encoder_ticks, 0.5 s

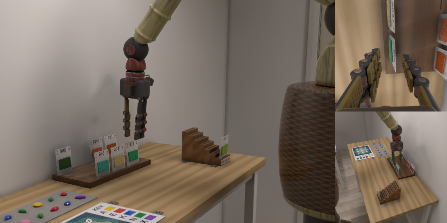R joints -14 41 29 75 -1 33 -80, 675 156 931, 4 0 -100, 100 8 4, 36. Torso joints 382. Camera -361 1386 1268, 58 -80 -16, -81 -59 1
1891,2511,2375,2897,2035,2428,1139,36,382

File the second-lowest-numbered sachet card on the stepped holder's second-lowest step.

1891,2540,2384,2884,2035,2402,1143,0,382
